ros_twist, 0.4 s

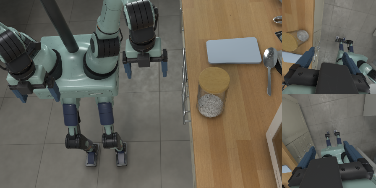R 295 34 257, 0 0 -100, 0 -100 0, 94. L 237 359 279, 0 0 -100, 0 -100 0, 94. Camera 818 424 1021, -56 -9 -82, -2 100 -10

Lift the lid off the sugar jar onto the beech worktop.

right_twist: {linear: {x: 0.000, y: 0.000, z: 0.000}, angular: {x: 0.00, y: 0.00, z: 0.00}}
right_gripper: {position: 0.094}
left_twist: {linear: {x: -0.011, y: 0.036, z: -0.010}, angular: {x: 0.06, y: -0.10, z: 0.21}}
left_gripper: {position: 0.094}
